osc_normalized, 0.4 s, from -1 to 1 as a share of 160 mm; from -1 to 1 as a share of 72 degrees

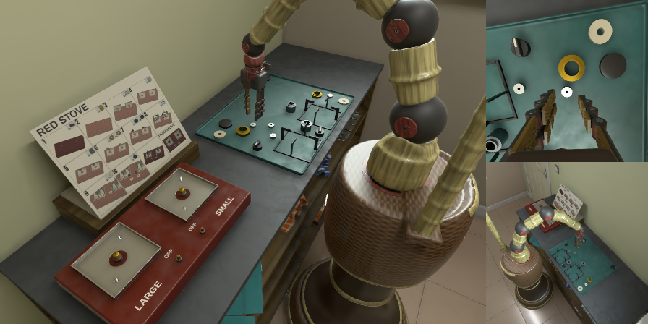R 546 -298 82, 0 0 -100, 94 -34 0, 40. Base. Camera 234 768 816, 24 -70 -67, -95 -31 -2

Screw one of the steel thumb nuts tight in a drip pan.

[-0.001, 0.012, 0.000, 0.000, 0.000, 0.000, 0.39, 0.000, 0.000, 0.000]
